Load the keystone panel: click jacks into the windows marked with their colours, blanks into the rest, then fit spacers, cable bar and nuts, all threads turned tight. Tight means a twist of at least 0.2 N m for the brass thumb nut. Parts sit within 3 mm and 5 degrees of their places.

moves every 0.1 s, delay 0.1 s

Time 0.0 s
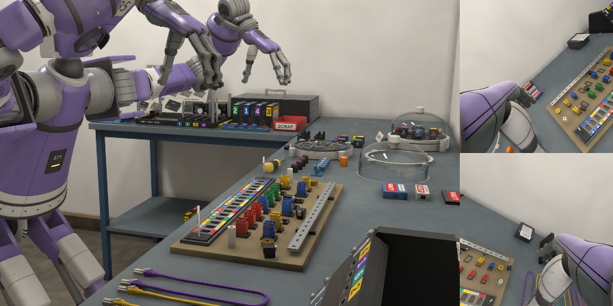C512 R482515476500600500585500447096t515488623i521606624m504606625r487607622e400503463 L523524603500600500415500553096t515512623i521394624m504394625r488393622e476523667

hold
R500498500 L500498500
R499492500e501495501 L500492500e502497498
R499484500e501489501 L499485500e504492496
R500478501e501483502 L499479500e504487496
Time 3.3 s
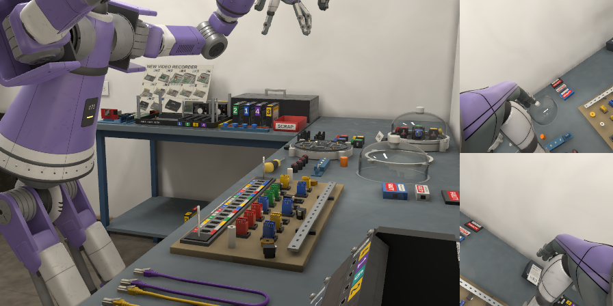C512 R527482491500600500594500467096t515488623i521606624m504606625r487607622e447470465 L539490623500600500406500533096t515512623i521394624m504394625r488393622e482497670

hold
hold
L502501500
hold
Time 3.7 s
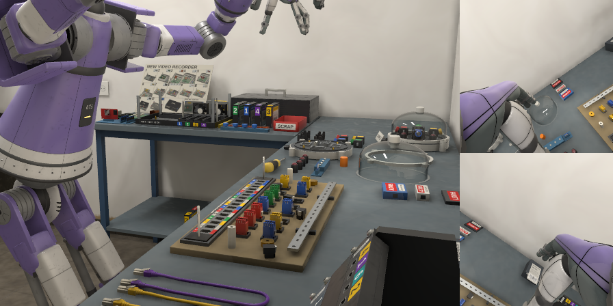C512 R526481491500600500594500467096t515488623i521606624m504606625r487607622e446470465 L538490623500600500406500533096t515512623i521394624m504394625r487393622e482497670

hold
hold
Li499500500m500507500r500502500
Li497500500m500533494r500520501
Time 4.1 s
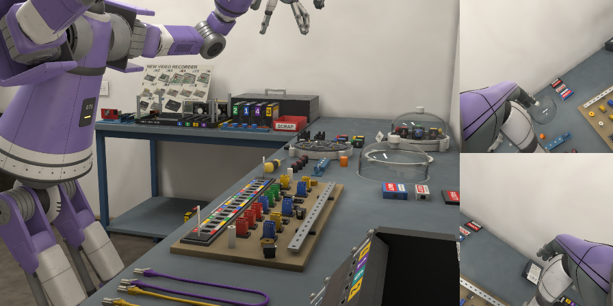C512 R525481491500600500594500467096t515488623i521606624m504606625r487607622e446470465 L537490623500600500406500533096t515512623i521394624m504394625r488393622e482497670

R500500500 L500500500i495500500m501555473r501552487
Li495500500m502551457r502562457
Lm502528461r502542447
Lr502514461
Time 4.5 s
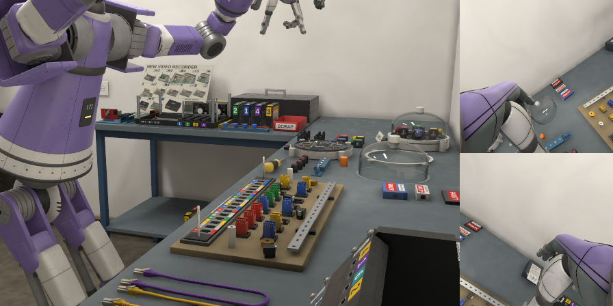C512 R526481491500600500594500467096t515488623i521606624m504606625r487607622e446470465 L538490623500600500406500533073t515512623i516395624m505453591r489455594e482497670

Lm500503492r501502487
Lm500500494r500500495
hold
Lr500499497
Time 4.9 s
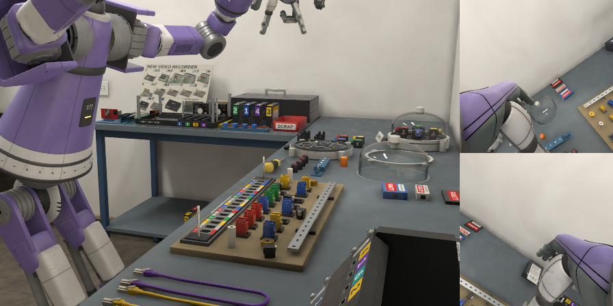C512 R526481491500600500594500467096t515488623i521606624m504606625r487607622e446470465 L538490623500600500406500533072t515512623i515395624m506457576r490460568e482497670

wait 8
Ri499500500m500491500r500498500
Ri497500500m500470494r500475500
Ri495500500m501447474r501445484
Ri495500500m502449453r502441459
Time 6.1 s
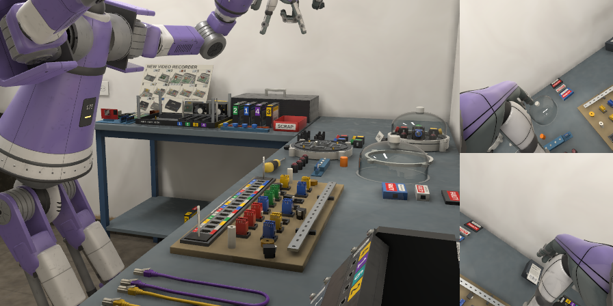C512 R526481491500600500594500467096t515488623i520606624m504594625r487600622e446470465 L538490623500600500406500533072t515512623i515395624m506456574r490460566e482497670

Rm502470457r502462446
Rr501489464
Rr501499484
Rm500500498r501500495
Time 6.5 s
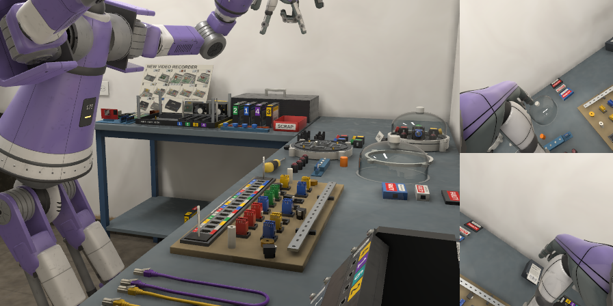C512 R526481491500600500594500467072t515488623i515605624m506544576r489540571e446470465 L538490623500600500406500533072t515512623i515395624m506456574r490460566e482497670

hold
hold
hold
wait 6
R502508508505501500500t500504501i500490502 L504512492500497500500t500496501i500510502
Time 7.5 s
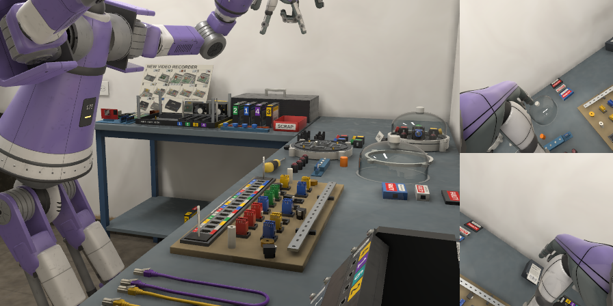C512 R526481491500600500594500467072t515488623i515605624m506544574r490540566e446470465 L538490623500600500406500533072t515512623i515395624m506456574r490460566e482497670

R504516518512502500500t500510502i500484502 L509525484500494500500t500490502i500516502
R506526530520503501500t500511501i500484501 L514534479500492500500t500489501i500516501
R506532540527504502500t500513500i500489500 L516539475500491500500t500487500i500511500
R503533543530507504500t500510500i500489500 L516542474500491500500t500490500i500511500
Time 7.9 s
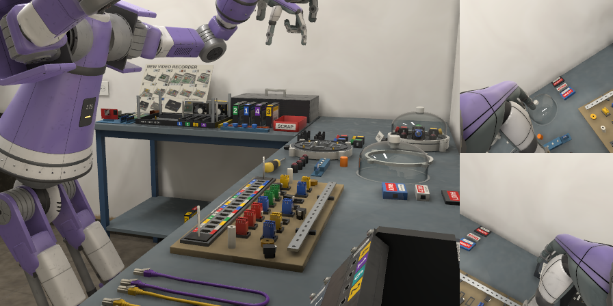C512 R527488499500599517593506465055t515497625i515590626m506544574r490540566e447475465 L541499617500600500403500526056t515504625i515410626m506456574r490460566e483500669

R499532545533509507500t500511500i500488500 L516546473500491500500t500489500i500512500
R495530545536511510500t500512500i500489500 L514547476500492500500t500488500i500511500
R493528544537514514500t500510500 L512546480500493500500t500489500
R492524540536516517500t500510500i500494500 L507543488500495499500t500490500i500506500
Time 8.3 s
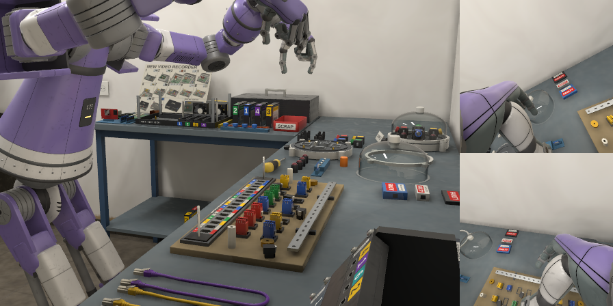C512 R527501521497579562586533462035t515510625i515577626m506544574r490540566e450489463 L548519606500600500401500513035t515490625i515423626m506456574r490460566e487508663

R492522537536517520500t500509500 L502541495t500491500
R492518530534518521500t500509498i501487497m500500499r500500499 L500535500t500491498i501513497m500500499r500500499
R493515523531518522500t500500499i500499500m500499500r499500500 L500527501t500501500i500502500m500501500r500501500
R494515519530519524500t499500500i500499500m500500501 L500516500t500498500i500502500m500500501r500501500
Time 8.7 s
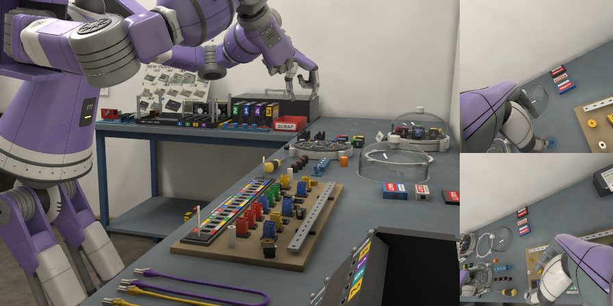C512 R524509538501536593562573471019t515522624i515569625m506544574r490540566e449504463 L550536603500600500400500509019t515478624i515431625m506456574r490460566e485515663

R496515516530520526500t501516497i502487497m500500499r500500499 Lt501482496i502515496m500500499r500500498
R497515512528520527500t500500501i499502500m500501500r500500501e488522497 L500500500t500498500i500497500m500499500r500499500
R498516508526520527500t500498501
R499517505525520527500m500500501r500500501 Lm500500501
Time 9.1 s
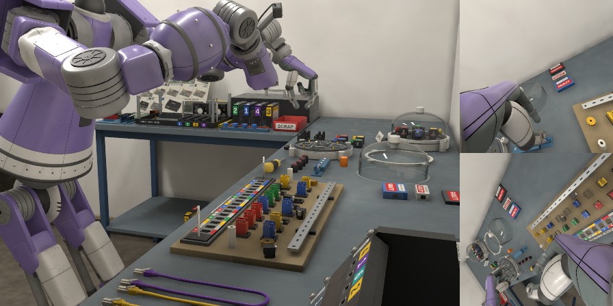C512 R523514545524497597524597498006t516531623i517560623m506543573r490540565e444516462 L550541603501600500400501509004t516467622i517441623m506456573r490460565e484516664

R500519502524519528500 Li499496501
R500521499523520529500
R499521497520519527500
R499514498513512517500
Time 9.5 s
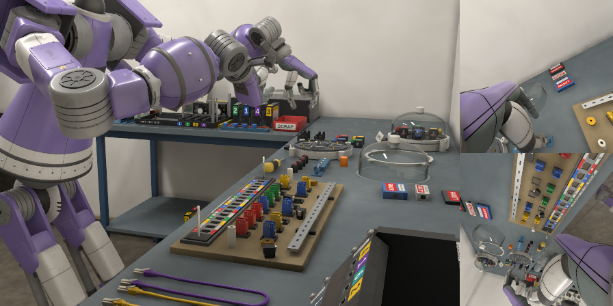C512 R524521546558481579486594533019t515523625i515570625m506544575r490540566e438524461 L550541603501600500400501509018t515476624i515429626m506456574r490459566e484516664

hold
hold
hold
Re501492497
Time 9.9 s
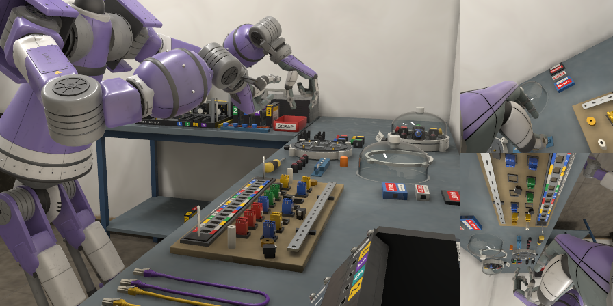C512 R524525545569481570477586545019t515523625i515570625m506544575r490540566e436526460 L550540603501600500400501509019t515477624i515429626m506456574r490459566e484516664

Re501483493
Re502477491
Re502477492 Le500497501
Re502477493
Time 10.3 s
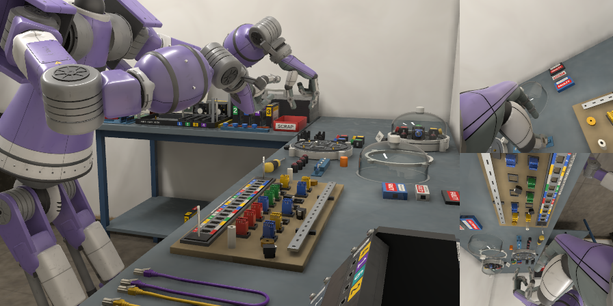C512 R524525545568481571477586545019t515523625i515570625m506544575r490540566e437520458 L550541603501600500400501509019t515477624i515429626m506456574r490459566e484516664

R501498499501500499500e502479495
R507489498505504496500
R514476496510508492500
R520465492516512488500
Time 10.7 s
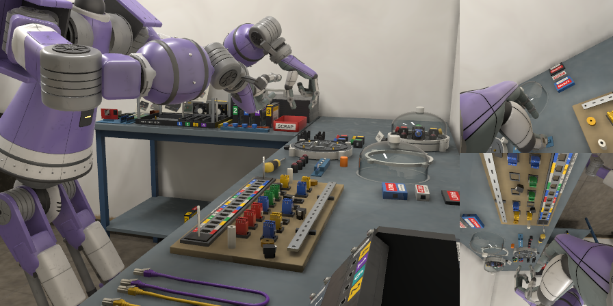C512 R525523544570477568481585548019t515523625i515570625m506544575r490540566e437512456 L550540603501600500400501509019t515477624i515429626m506456574r490459566e484515665

R522457486519515485500
R521452479521517483500
R517451474521517482500
R512454471521517482500
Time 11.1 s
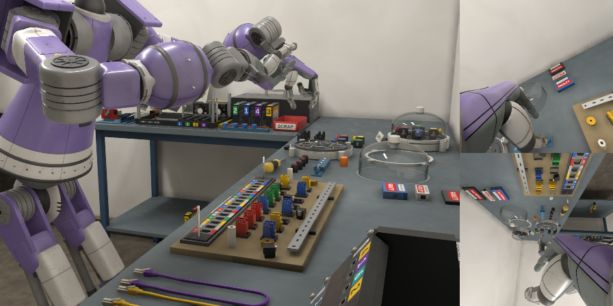C512 R535503537573447542510570571019t515523625i515570625m506544575r490540566e436518457 L550540603501600500400501509019t515477624i515429626m506456574r490459566e484515665

R507457468521517482500
R501458462521517482500
R498463460522516484500
R503481467528508497500
